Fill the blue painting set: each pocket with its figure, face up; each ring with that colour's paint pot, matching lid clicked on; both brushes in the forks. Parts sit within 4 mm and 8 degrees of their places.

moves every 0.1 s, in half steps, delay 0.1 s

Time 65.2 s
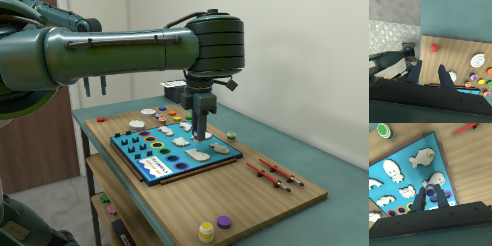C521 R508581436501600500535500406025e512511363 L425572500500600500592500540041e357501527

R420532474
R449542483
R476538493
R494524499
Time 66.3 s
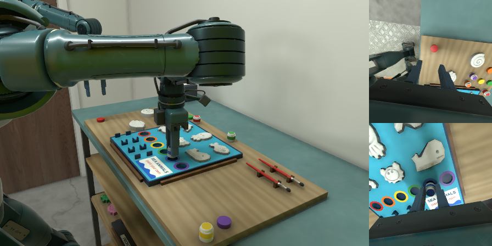C521 R493590431500600500535500406025e512514362 L425572500500600500592500540041e357500527

R500510500
R500510500
R500510500
R500510500
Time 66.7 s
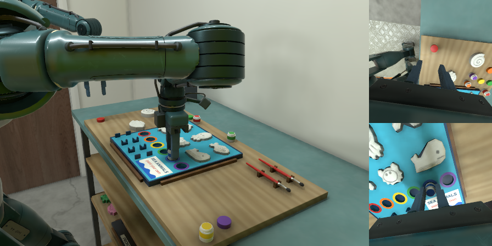C521 R494592431500600500535500406025e512515362 L425572500500600500592500540041e357500527

R500510500
hold
hold
R500502500500500500510
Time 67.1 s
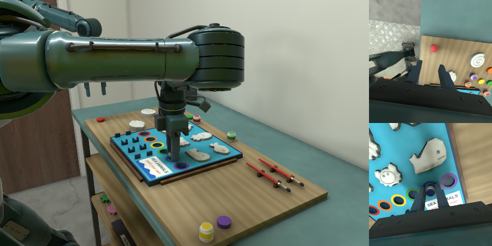C521 R494594431500600500535500406025e512516362 L425572500500600500592500540041e357500527

R500502500500500500508
hold
hold
hold
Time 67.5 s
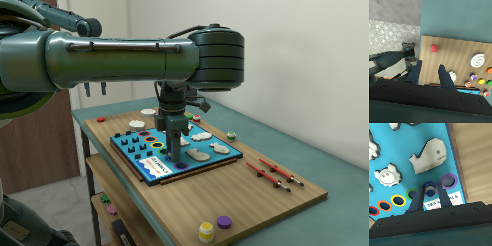C521 R494594431500600500535500406033e512516362 L425572500500600500592500540041e357500527

R500490500
R500478500
R502456492
R506438478500500500503
R514444447
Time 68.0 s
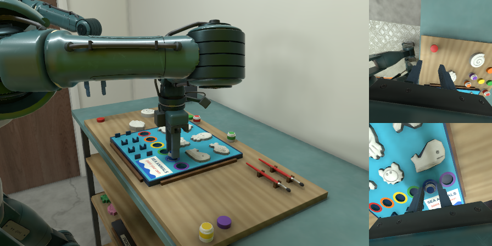C521 R494589431500600500535500406033e512514361 L425572500500600500592500540041e357500527

R522470415e490478409
R527490395e482492388
R528498390e472504384
R528500390
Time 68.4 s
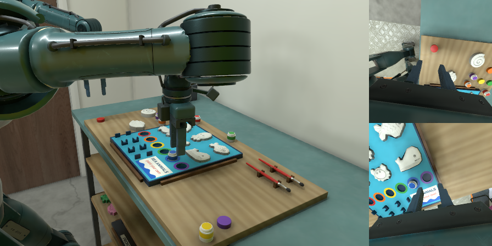C521 R498581415500600500535500406036e510510343 L425572500500600500592500540041e357501527

R529500388
R529500388
R528500390
R528500390
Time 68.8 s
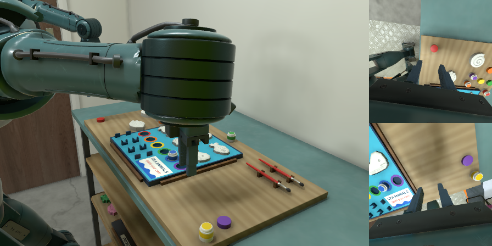C521 R504581392500600501535501406036e500513318 L425572500500600500592500540041e357501527

R528500393
R527506399
R523514409
R517522438
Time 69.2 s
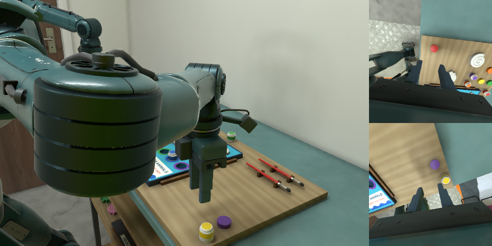C521 R509582370500600501535501406036e484517299 L425572500500600500592500540041e357501527

R508526472
R501520494498498499500
hold
hold
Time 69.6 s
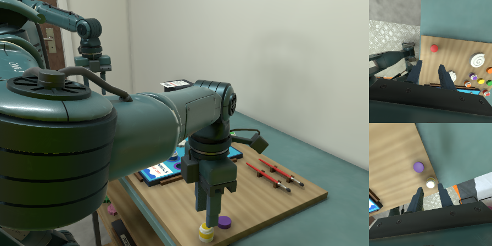C521 R511586361500600500536500407036e478519295 L425572500500600500592500540041e357501527

R501508498
R503520499
R502534501
R500540500
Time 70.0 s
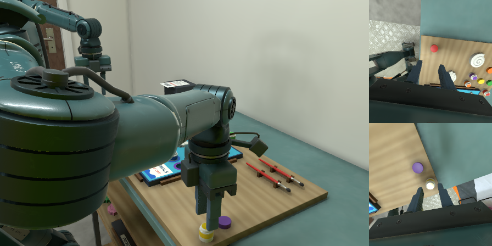C521 R512588361500600500536500407036e478519295 L425572500500600500592500540041e357501527

R500532500
R500518500
R500508500
hold
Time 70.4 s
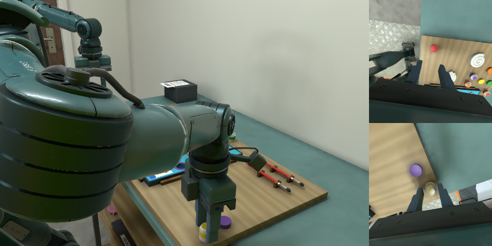C521 R512595361500600500536500407036e480518297 L425572500500600500592500540041e357501527

hold
R500500500500500500482
hold
hold
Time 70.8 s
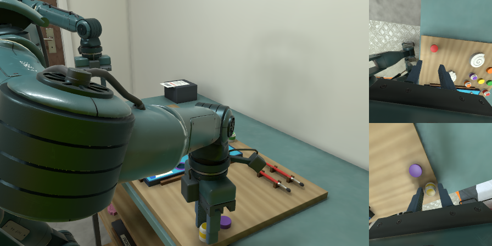C521 R512595361500600500536500407032e480518297 L425572500500600500592500540041e357501527

hold
R500496500
R500486500500500500492
R499472502
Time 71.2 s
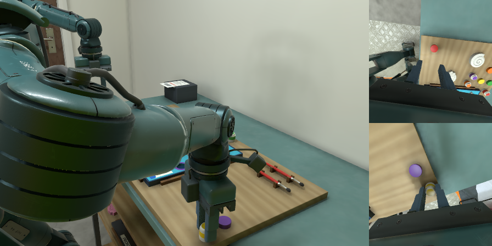C521 R512595361500600500536500407025e480518297 L425572500500600500592500540041e357501527

R498448508
R493430524
R482444557
R471472590
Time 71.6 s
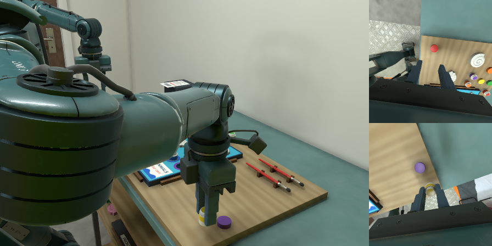C521 R511585363501600500536500407025e479518296 L425572500500600500592500540041e357501527

R465492607e581478575 Le500500500
R463498611e582472588
R464498609
R461502610
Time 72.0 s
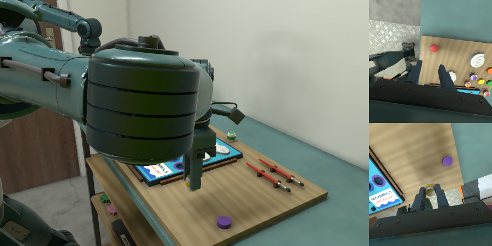C521 R504581384501600499536499407024e495514311 L425572500500600500592500540041e357501527

R463502611
R463500611
R463500611502500501500e538486622
R462500608e526490622
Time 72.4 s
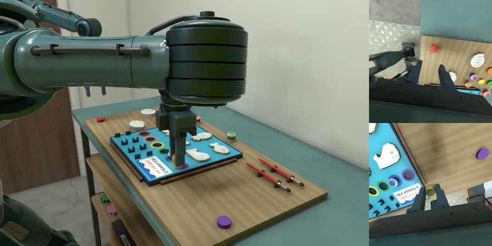C521 R496581407501600499536499407024e508511335 L425572500500600500592500540041e357501527

R464500609e515492624
R464500609
R464500609
R463502606
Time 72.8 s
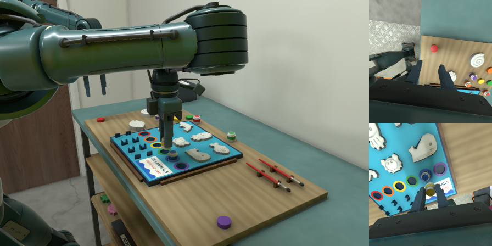C521 R489582430500600499536499407024e512509361 L425572500500600500592500540041e357500527

R469518593
R477534572
R487540541
R496534514
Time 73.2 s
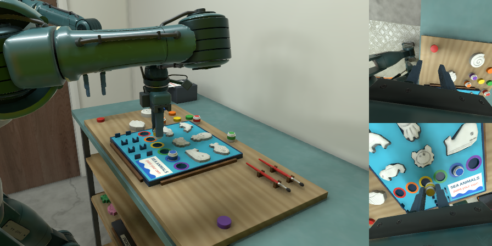C521 R482585449500600499536499407025e509512382 L425572500500600500592500540041e357500527

R502520501
hold
hold
hold
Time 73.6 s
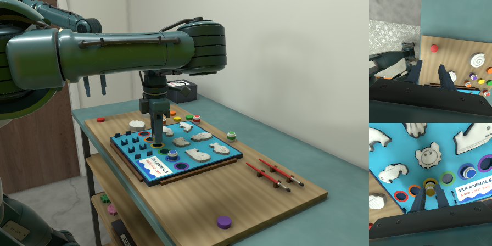C521 R481590451500600500536500407025e508515384 L425572500500600500592500540041e357500527

R500502500
R500506500
R500510500
R500510500
R500510500
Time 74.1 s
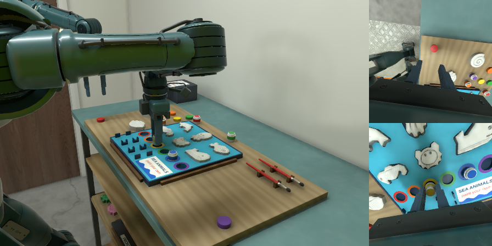C521 R481591451500600500536500407025e508516384 L425572500500600500592500540041e357501527

R500510500
R501510498
R501508498
R500506500
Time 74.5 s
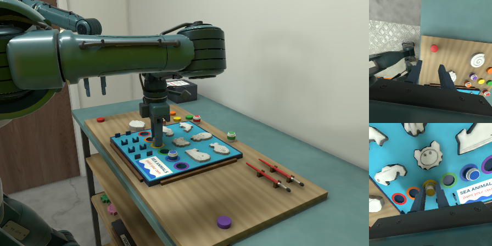C521 R481593451500600500536500407025e508517385 L425572500500600500592500540041e357501527

hold
hold
R500502500500500500510
R500502500500500500508
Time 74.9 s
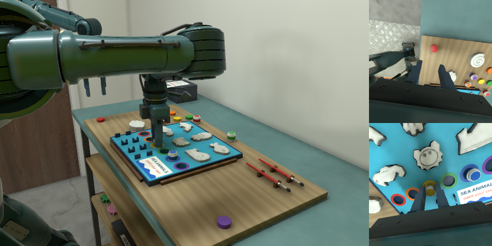C521 R481594451500600500536500407025e508517385 L425572500500600500592500540041e357500527

hold
hold
R500496500
R500484500
R501468498 L503500499500500500495
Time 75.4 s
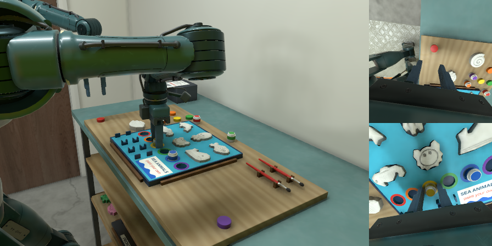C521 R481594451500600500536500407033e508517385 L425572500500600500592500540041e357501527

R501440494e503464488 L513502498500502500500
R506420483e505452477 L527506498500506500500
R516430447e512458442 L551510496500510500500
R528458409e519470401 L576512495500512500500
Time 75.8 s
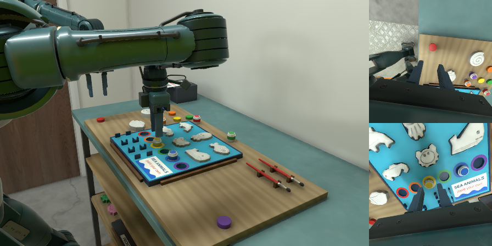C521 R482582450501600500536500407033e509511382 L427573500500600500592501538036e360500527

R536480388 L597516494500514500500
R536488384 L607518493500516500500e609496487
R535492381 L611518495500518500500e609500480
R535494381 L611518495501518498500e606508473
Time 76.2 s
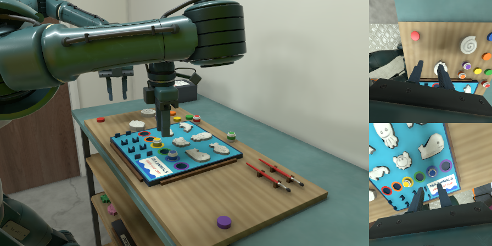C521 R488576429500600500536500407033e511506359 L446576499499600500596501529036e380499526

R536494381 L612518494501518498500e599520469
R534494383 L609520494501518498500e596524463
R536492384 L599524495498516499500e585528461
R537492382 L582528496499514497500
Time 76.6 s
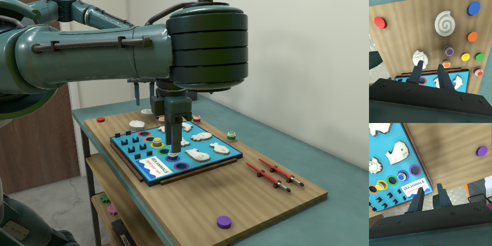C521 R496574404500600500536500407033e506508330 L469580497499600500599501516036e402502519

R536492384 L549530500501508498500
R535492385 L521528501
R532492391 L505518503
R528494400
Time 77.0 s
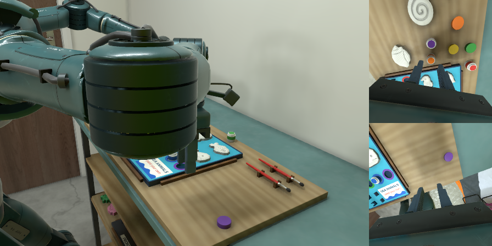C521 R503572380500600501536501407033e490514306 L481586497499600499600501510036e412507514

R523498428
R516500456
R508500479
hold
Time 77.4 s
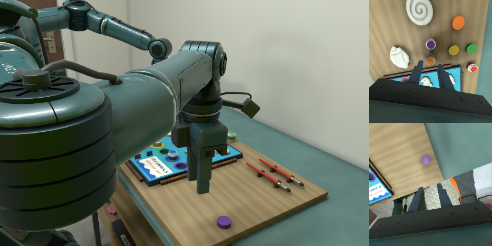C521 R508572364500600500536500407033e478519295 L481587497499600500600501510036e412508514

R501500498
hold
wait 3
L501500503
hold
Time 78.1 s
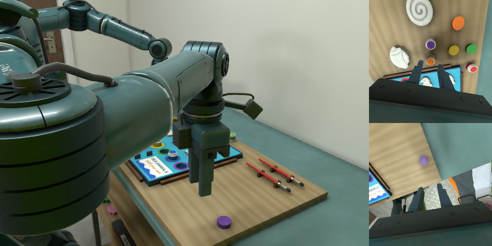C521 R508572363500600500536500407033e477519295 L481587497500600500599501510036e412508514

L500500500
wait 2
L500508500500502500500
L500520500
L500534500
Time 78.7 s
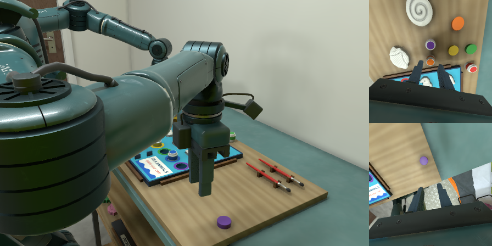C521 R508572363500600500536500407033e477519295 L481588497500600500600500510036e412508514

L502540501
L501532503
L500520500500500500482
L500508500
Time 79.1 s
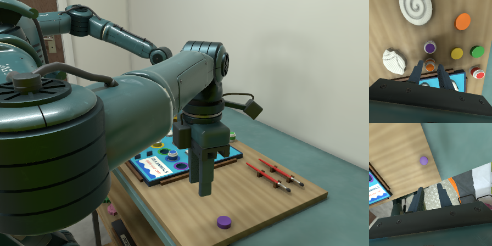C521 R508572363500600500536500407033e477519295 L481595497499600500600501509036e413512513

hold
hold
hold
L500488500500500500492
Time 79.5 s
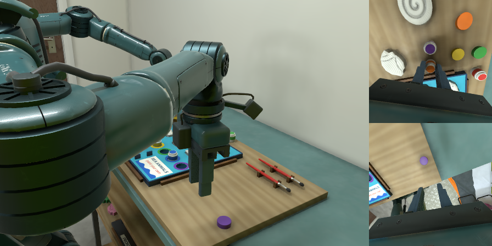C521 R508572363500600500536500407033e477519295 L481596497499600500600501509025e413513513

L499470497
L497442486e494462501
L494428468e494452499
L489446434e502460492
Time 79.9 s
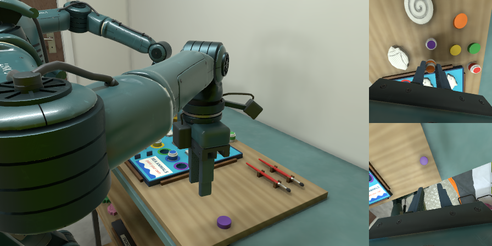C521 R508572363500600500536500407033e477519295 L481587496500600500600500509024e412509514

L484476401e514476485
L480492384e524478477
L478502383
L481518397
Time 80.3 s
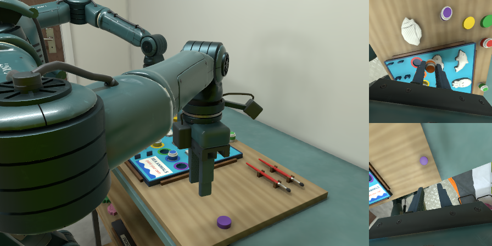C521 R508572363500600500536500407033e477519295 L477582475499600500600501509024e415502511

L486534416
L493540451
L498534480
L499520497
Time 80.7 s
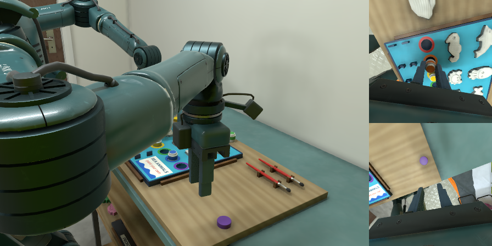C521 R508572363500600500536500407033e477519295 L474589461499600500600501509024e421504505

hold
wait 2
L500502500
L502506501
L502510501
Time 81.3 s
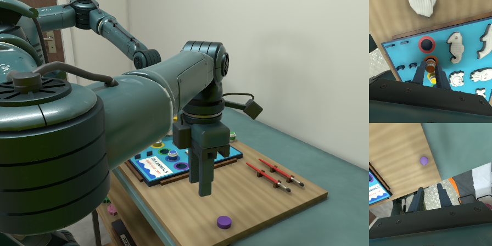C521 R508572363500600500536500407033e477519295 L474590461499600500600501509024e422506505

L500510500
L500510500
L500510500
L500510500
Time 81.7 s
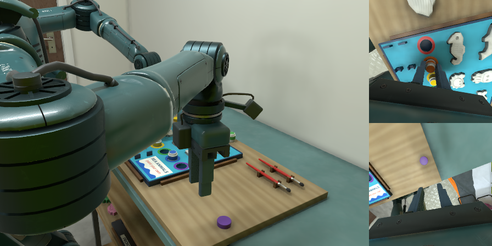C521 R508572363500600500536500407033e477519295 L474592461499600500600501509024e422507505

L500510500
L500508500
hold
L500500500
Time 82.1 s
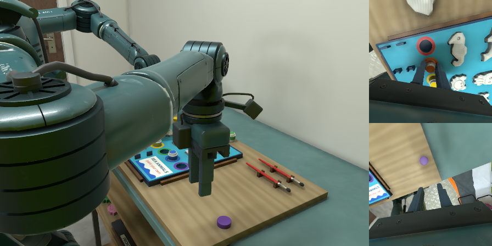C521 R508572363500600500536500407033e477519295 L474594461499600500600501509024e422508505

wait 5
L500500500500500500510
L500500500500500500508
hold
hold
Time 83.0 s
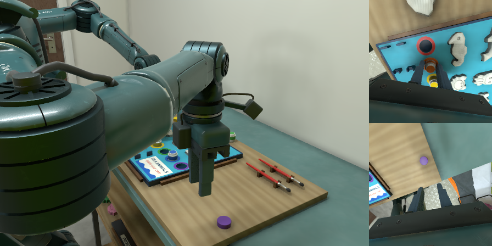C521 R508572363500600500536500407033e477519295 L474594461499600500600501509033e422508505

L500494500
L500482500
L503462507500502500500
L508442521500506500500
